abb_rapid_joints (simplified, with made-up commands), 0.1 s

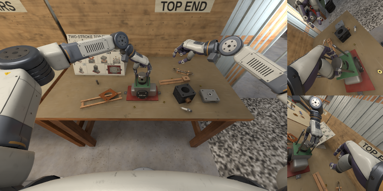R joints 73 58 -64 96 103 -38 -22, 638 -184 265, 33 38 -87, 57 66 50, 17, tips 15 24 124, 15 69 126, 7 43 74, -10 41 66, -21 39 60. L joints 94 24 -97 74 116 -54 -39, 621 7 172, 4 0 -100, -17 99 0, 47, tips 15 -14 124, 24 -76 125, 7 -76 126, -10 -41 61, -22 -40 55. Torso joints 703. Base. Head 0 50. Camera 127 0 569, 64 0 -77, 0 -100 0
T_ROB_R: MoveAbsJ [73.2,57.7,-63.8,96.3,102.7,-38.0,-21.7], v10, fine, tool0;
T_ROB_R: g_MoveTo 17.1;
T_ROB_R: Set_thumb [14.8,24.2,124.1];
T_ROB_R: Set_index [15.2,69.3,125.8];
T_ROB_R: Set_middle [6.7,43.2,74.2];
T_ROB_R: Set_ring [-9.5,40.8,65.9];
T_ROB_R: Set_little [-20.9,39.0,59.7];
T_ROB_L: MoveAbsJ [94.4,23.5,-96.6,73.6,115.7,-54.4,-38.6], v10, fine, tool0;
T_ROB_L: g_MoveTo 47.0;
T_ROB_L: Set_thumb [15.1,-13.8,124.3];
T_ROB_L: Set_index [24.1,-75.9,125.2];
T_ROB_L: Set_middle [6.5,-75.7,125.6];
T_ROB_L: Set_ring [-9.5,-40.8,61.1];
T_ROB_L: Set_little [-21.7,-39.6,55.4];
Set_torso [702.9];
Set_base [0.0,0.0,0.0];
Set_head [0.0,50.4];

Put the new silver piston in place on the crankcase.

T_ROB_R: Set_thumb [14.8,24.5,124.9];
T_ROB_R: Set_index [15.1,69.5,125.3];
T_ROB_R: Set_middle [6.7,43.2,74.3];
T_ROB_R: Set_little [-20.6,39.0,59.8];
T_ROB_L: g_MoveTo 31.9;
T_ROB_L: Set_thumb [15.6,-20.3,124.3];
T_ROB_L: Set_index [23.1,-72.8,125.2];
T_ROB_L: Set_middle [6.5,-73.3,124.9];
T_ROB_L: Set_ring [-9.6,-41.2,60.8];
T_ROB_L: Set_little [-21.5,-39.5,55.6];
Set_head [-0.1,50.4];
